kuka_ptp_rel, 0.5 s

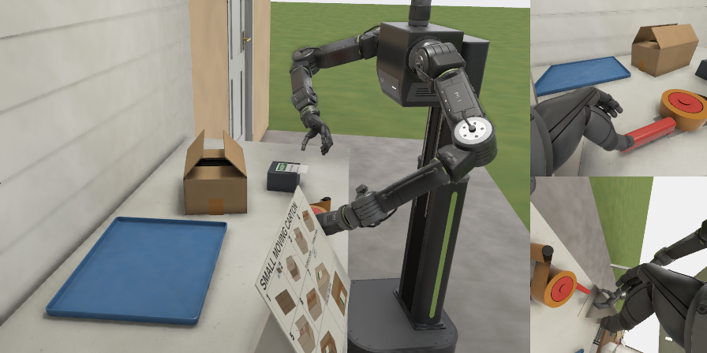R joints 72 29 -101 109 -74 22 72, 383 107 233, 43 64 -63, -83 56 1, 56, tips 13 5 104, 18 73 105, 3 73 105, -11 74 102, -23 76 91. L joints -8 66 -21 83 130 -38 -40, 405 377 94, -8 -59 -80, -99 16 -1, 42, tips 12 -12 105, 18 -66 106, 3 -67 106, -10 -67 102, -23 -69 92. Torso joints 824. Base. Camera 685 1495 746, -10 -91 -40, -99 10 1

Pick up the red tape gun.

R: PTP_REL {A1 -0.27, A2 -0.07, A3 0.27, A4 -0.01, A5 0.08, A6 0.14, A7 -0.89}
R: GRIP(55.8)
L: PTP_REL {A1 0.66, A2 0.02, A3 -1.60, A4 -0.73, A5 1.95, A6 0.45, A7 -1.58}
L: GRIP(41.9)
L: SET_ring({ring_x 0.0, ring_y 0.9, ring_z 0.0})
L: SET_little({little_x 0.0, little_y 1.2, little_z 0.0})
